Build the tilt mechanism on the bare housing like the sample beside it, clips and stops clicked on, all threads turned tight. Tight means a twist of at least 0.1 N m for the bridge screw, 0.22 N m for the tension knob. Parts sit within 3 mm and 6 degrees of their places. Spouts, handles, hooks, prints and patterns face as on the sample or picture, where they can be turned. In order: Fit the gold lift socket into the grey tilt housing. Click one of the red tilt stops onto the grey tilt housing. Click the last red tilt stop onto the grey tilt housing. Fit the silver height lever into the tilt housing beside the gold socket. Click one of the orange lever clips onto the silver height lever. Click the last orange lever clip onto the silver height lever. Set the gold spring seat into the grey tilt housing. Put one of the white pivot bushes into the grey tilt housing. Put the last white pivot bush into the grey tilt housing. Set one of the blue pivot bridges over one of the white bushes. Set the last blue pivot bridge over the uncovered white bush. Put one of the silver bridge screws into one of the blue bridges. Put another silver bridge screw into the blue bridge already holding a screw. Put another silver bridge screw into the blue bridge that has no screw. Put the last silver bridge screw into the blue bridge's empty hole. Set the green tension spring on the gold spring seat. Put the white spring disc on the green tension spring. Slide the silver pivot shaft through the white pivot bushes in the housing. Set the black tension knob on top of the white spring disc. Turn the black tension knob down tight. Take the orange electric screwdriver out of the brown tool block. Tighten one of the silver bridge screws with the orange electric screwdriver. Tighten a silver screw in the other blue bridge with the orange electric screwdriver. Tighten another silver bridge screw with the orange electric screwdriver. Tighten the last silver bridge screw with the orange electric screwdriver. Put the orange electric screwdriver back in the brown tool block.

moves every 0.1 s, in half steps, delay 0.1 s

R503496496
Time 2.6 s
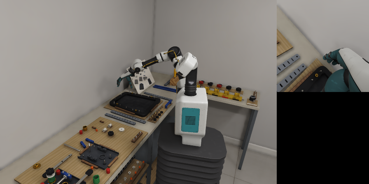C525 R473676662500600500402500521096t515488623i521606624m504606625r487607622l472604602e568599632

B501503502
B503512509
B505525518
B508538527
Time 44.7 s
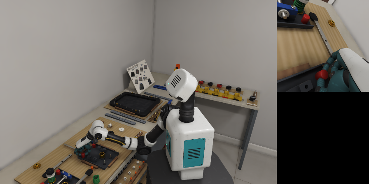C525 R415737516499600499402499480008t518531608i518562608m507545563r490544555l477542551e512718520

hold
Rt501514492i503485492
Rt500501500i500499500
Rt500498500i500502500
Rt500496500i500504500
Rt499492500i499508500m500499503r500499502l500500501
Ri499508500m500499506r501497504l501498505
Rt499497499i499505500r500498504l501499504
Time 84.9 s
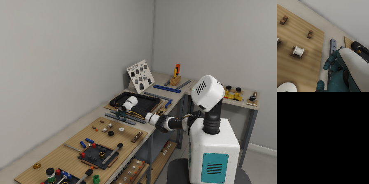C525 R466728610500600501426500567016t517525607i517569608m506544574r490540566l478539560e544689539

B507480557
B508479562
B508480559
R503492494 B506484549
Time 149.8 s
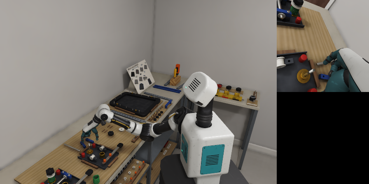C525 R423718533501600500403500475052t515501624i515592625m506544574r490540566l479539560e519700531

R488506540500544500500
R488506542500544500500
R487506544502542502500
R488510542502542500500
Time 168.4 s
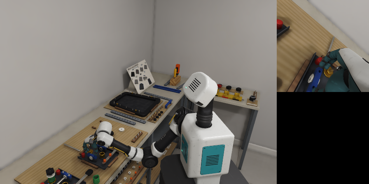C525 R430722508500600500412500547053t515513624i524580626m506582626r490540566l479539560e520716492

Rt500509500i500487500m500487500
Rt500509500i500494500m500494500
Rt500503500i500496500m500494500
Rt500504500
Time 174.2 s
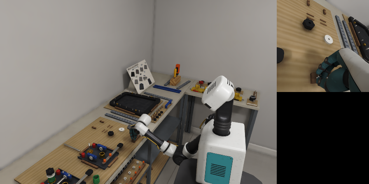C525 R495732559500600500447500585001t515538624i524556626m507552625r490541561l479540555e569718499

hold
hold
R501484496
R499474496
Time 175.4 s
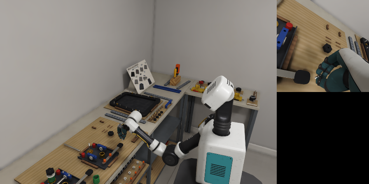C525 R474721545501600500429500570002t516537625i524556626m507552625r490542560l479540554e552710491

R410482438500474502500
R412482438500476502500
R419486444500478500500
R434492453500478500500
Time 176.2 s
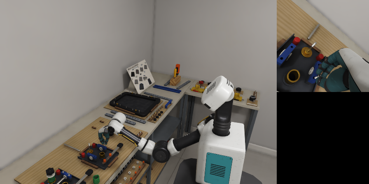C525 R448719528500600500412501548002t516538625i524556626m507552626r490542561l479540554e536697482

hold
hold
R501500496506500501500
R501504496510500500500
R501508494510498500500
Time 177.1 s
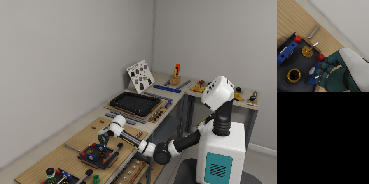C525 R448721528500600507411497546002t516538625i524556626m507552626r490542561l479540554e537698480

hold
hold
hold
R500498498
R500502498
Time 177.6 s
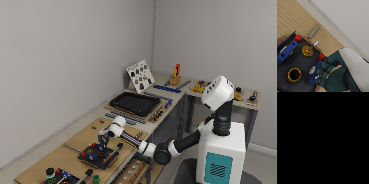C525 R448722528500600507411497546002t516538625i524556626m507552626r490542561l479540554e537699480

R500506498
R501508496
R501506496
R500506498
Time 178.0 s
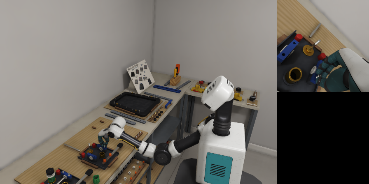C525 R448724528500600507411497546002t516538625i524556626m507552626r490542561l479540554e537699480

R500504498
R502502498
hold
hold
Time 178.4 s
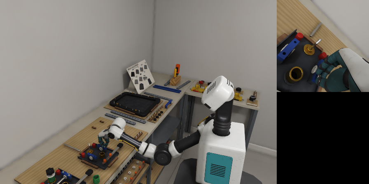C525 R448725528500600507412497546002t516537625i524556625m507552626r490542561l479540554e538699480

hold
Rt500503499i500498500
Rt500501500i500500501m500499500
Rt500498500i500502500m500502500
Rt500496500i500504499m500505500
Rt500490499i500512499m500514499r500500501l500500501
Rt500492499m500515499r500500502l500500502
Rt500495499i499505500m500509499l500500503
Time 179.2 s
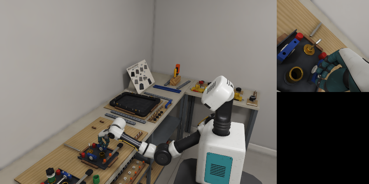C525 R448725528500600507411496546008t516534625i524558625m507555626r490542561l479540555e538700480

Rt500499500i499499500m500501500r500500502l500500502
R502492498r499500502l500500502
R506482501t499501500
R520472512r500500502
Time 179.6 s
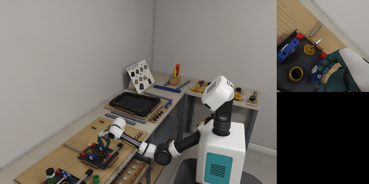C525 R448725528500600507411497546023t516528624i524565625m507566625r490541563l478540558e538700480

R543468531498502502500l500499501
R566478547r500499501
R582492561496500499500r500499501
R589502566l501500501
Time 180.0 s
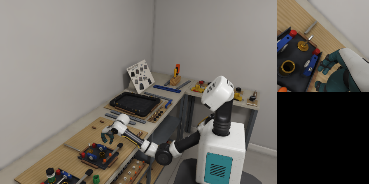C525 R455720533499600506412496547022t515529624i523565625m507565625r490541565l478539559e541702483

R595508569496500499500
R595510567496500499500
R595510567496500499500
R593510569496500499500
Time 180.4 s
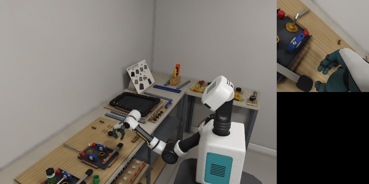C525 R472722546499600504412498547021t515529624i523565625m507565625r490540566l479539560e553710495

R591512566
R588514564496500499500
R579516556
R561516544
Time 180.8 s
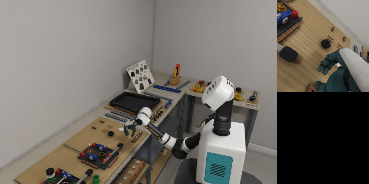C525 R490725560500600501412499547021t515529624i523565625m507565625r490540566l479539560e571714510

R539518528498500500500
R520514512
hold
hold
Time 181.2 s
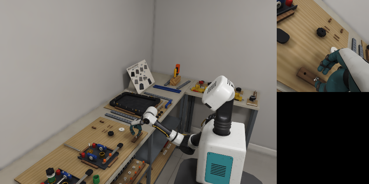C525 R499729566500600500412500547021t515529624i523565625m507565625r490540566l479539560e583713518

R500496498
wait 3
R503502496t500505500i500495500m500495500
R503510494
R503516494i500495500m500495500
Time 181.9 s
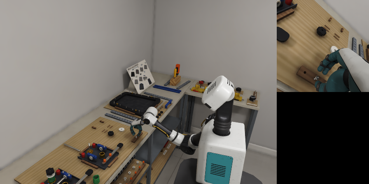C525 R499729566500600500412500547020t515530624i523564625m507564625r490540566l479539560e583713518

R503514496t500504500i500495500m500495500
Rt500504500i500495500m500495500
Rt500504500i500495500m500495500
Rt500504500i500495500m500495500
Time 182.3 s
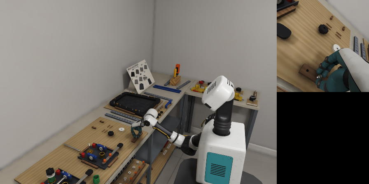C525 R500732566500600500412500547007t515535624i524557626m507557625r490540566l479539560e584714517

Rt500501500i500497500m500499500
R500498498t501505498i499498499m499499499r500500499l500500499
Rt501506498r500500497l500500497
Rt501508498i499497499m500496499
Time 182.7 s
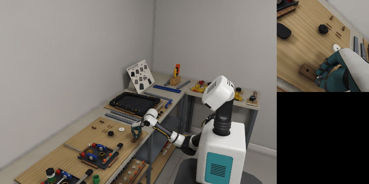C525 R500732566500600500412500547004t515536625i524554626m507555626r490540566l479539560e584714517

Rt501506499m500496499r500500497l500500497
Rt500505499i500495499r500500497l500500498
R501496496l500501498
R501492496
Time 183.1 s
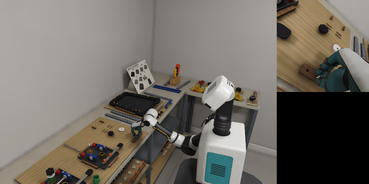C525 R499733566500600500412500547003t515537625i524555626m506554626r490540562l479539556e584714517

R500490498i499497499r500501499l500501499
R500490498
hold
hold
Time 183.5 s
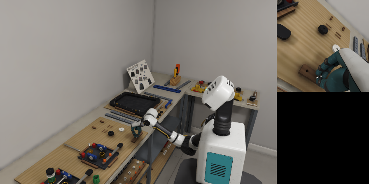C525 R499732566500600500412500547002t515537625i524553626m506554626r490541560l478540555e584714517

hold
R500486498
R499474496
R482462488502492500500
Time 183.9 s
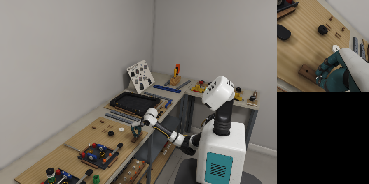C525 R499731566500600500412500547002t515537625i524554626m506554626r490541560l478541555e584714517

R462458476500482500500
R434464461500476500500
R414470451500474500500
R403478445500472500500
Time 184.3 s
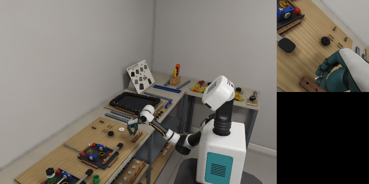C525 R491724561500600500407500537002t515537625i524554626m506554626r490541560l478541555e575712516

R401480444500470500500
R403482445500468500500
R401482444502466502500
R401482444502466502500
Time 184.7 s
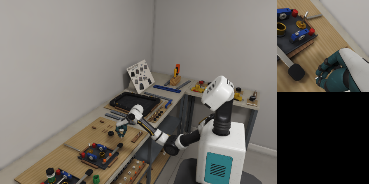C525 R471721551501600500401501517002t515537625i524554626m506554626r490541560l478541555e556706508

R401482442500468502500
R401482442500472500500
R405484445500474500500
R412488448502474502500
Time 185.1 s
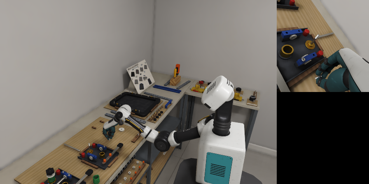C525 R452719540501600500400501496002t515537625i524554626m506554626r490541560l478541555e541695502

R427494457502476502500
R453502471500482502500
R473504483500486502500
hold
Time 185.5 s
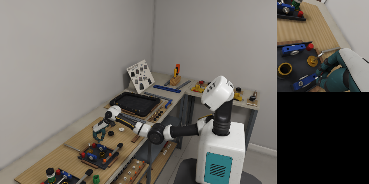C525 R439718534500600500402500482002t515537625i524554626m506554626r490541560l478541555e530680500

hold
hold
hold
R500500498
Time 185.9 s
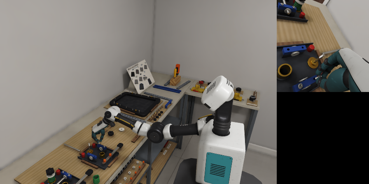C525 R438719533499600500402499479002t515537625i524554626m506554626r490541560l478541555e529678500

R500504498
R501506496
R501506496
R501506496
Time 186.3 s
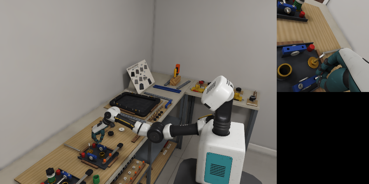C525 R438720533499600500402499479002t515537625i524554626m506554626r490541560l478541555e529678500

R501504496
hold
R503498496
hold
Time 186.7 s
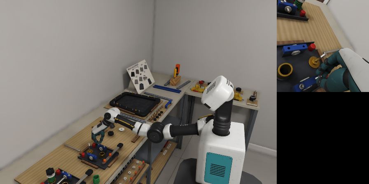C525 R438722533499600500402499479002t515537625i524554626m506554626r490541560l478541555e529678500

hold
R502498498
R502502498
R502506498
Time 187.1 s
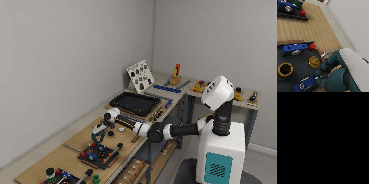C525 R438722533499600500402499479002t515537625i524554626m506554626r490541560l478541555e529678500

R503506496
R503508496500500498500
R503506496
R501504496t501506498
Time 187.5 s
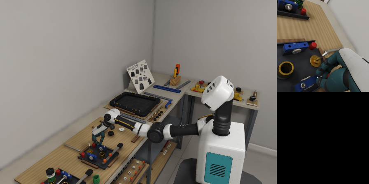C525 R438724533500600500402500479002t515537625i524554626m506554626r490541560l478541555e529678500

hold
R502494498
hold
hold
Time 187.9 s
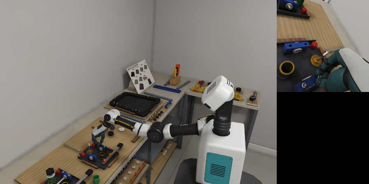C525 R438725533500600500402500479002t515537624i524554626m506553625r490541560l478541555e529678500

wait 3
R500494498t500505498m500499499
Rt500501499i499502499m500503500r500500502l501500501
Rt500495500i500508500m500509500r500500503l500500502
Rt500493500i500511500m500511501r500500504
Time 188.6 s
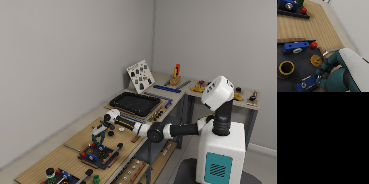C525 R438725533500600500402500479003t515536624i524554626m506554625r490541561l478541555e529677500

Rt500493500i500509500r500500502l500500502
Ri500504500m500504500r500500502
Rt500498500r500500502l500500502
hold
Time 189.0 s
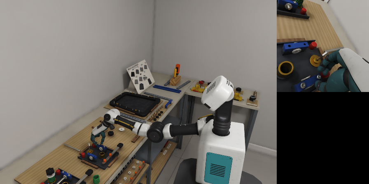C525 R438724533500600500402500479021t515529624i524565626m506564626r490541564l478540557e529677500

R505494497r500499501l500499501
R508484500l501499501
R519476508l501499501
R542472524
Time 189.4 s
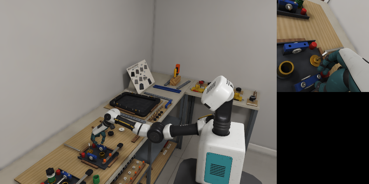C525 R438723533500600500402500479022t515528624i524565626m506565625r490540566l479540559e529678500

R570478540
R590490552
R599498558
R600506560
